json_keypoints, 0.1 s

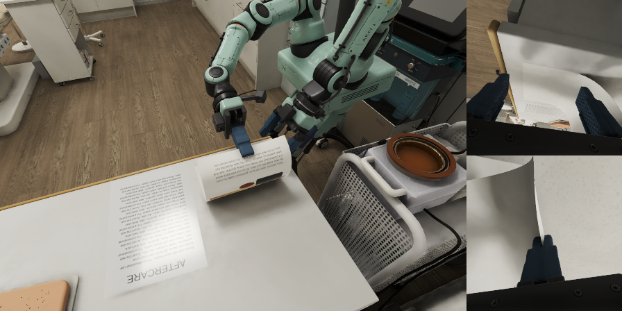R 419 422 918, 0 97 -25, 0 25 97, 2. L 308 340 831, 61 1 -79, -2 100 0, 94. Camera 553 759 1308, -20 -64 -74, -95 33 -3
{"right": {"points": [418.9, 305.7, 947.8, 419.2, 419.3, 907.7, 419.3, 424.7, 928.7]}, "left": {"points": [233.9, 338.6, 926.1, 306.3, 396.9, 831.3, 308.8, 282.9, 831.5]}}

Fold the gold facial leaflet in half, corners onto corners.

{"right": {"points": [418.9, 305.7, 947.7, 419.2, 419.6, 908.4, 419.3, 424.5, 927.8]}, "left": {"points": [238.9, 339.3, 915.6, 312.7, 377.6, 821.5, 313.7, 303.6, 821.2]}}
